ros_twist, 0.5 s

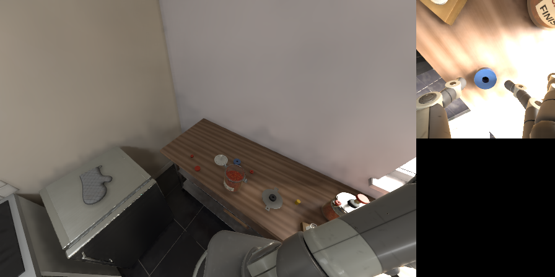R 202 -468 45, 0 0 -100, 47 -88 0, 84, tips 0 -55 176, 30 125 157, 0 52 178, -30 124 157. Base. Camera 21 171 883, 71 13 -69, 18 -98 0

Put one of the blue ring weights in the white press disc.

twist: {linear: {x: 0.000, y: 0.000, z: -0.036}, angular: {x: 0.00, y: 0.00, z: 0.00}}
gripper: {position: 0.051}
thumb: {thumb_x: 0.000, thumb_y: 0.026, thumb_z: 0.000}
index: {index_x: 0.000, index_y: 0.000, index_z: 0.000}
middle: {middle_x: 0.000, middle_y: -0.027, middle_z: 0.000}
ring: {ring_x: 0.000, ring_y: 0.000, ring_z: 0.000}
cmd_vel: {linear: {x: 0.000, y: 0.000}, angular: {z: 0.000}}
